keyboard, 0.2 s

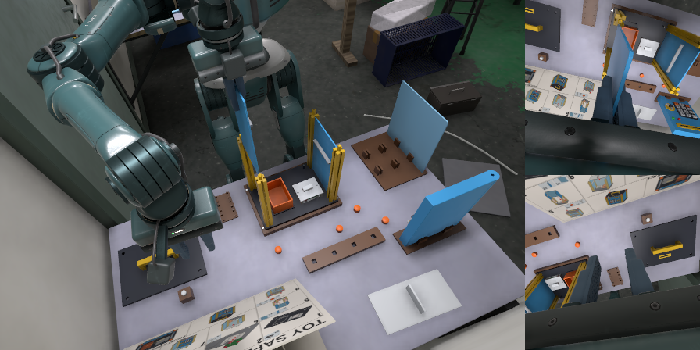R -153 465 196, 0 100 0, -95 0 -30, 32. L -83 384 441, 2 100 -6, 93 0 36, 3. Base. Camera 768, -8 81 58, 100 10 0

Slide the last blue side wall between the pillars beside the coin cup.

L> d1 f14 s4 i1 x3
